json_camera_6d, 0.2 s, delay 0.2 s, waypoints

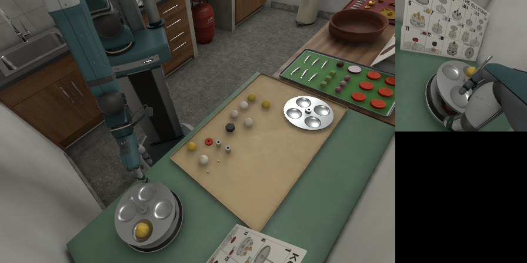R -159 124 646, 31 59 75, 3 78 -63, 32, tips 15 14 124, 15 79 125, 6 43 74. Camera 705, -14 -60 -79
{"arm": {"position": [-0.159, 0.124, 0.646], "rotation": [0.950, -0.215, -0.226, 0.027, 0.778, -0.627], "gripper": 0.032, "thumb": [0.015, 0.014, 0.124], "index": [0.015, 0.079, 0.125], "middle": [0.006, 0.043, 0.074]}}

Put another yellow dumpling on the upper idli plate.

{"arm": {"position": [-0.094, 0.079, 0.719], "rotation": [0.864, -0.271, -0.425, -0.061, 0.781, -0.622], "gripper": 0.032, "thumb": [0.015, 0.014, 0.124], "index": [0.015, 0.080, 0.125], "middle": [0.006, 0.044, 0.073]}}
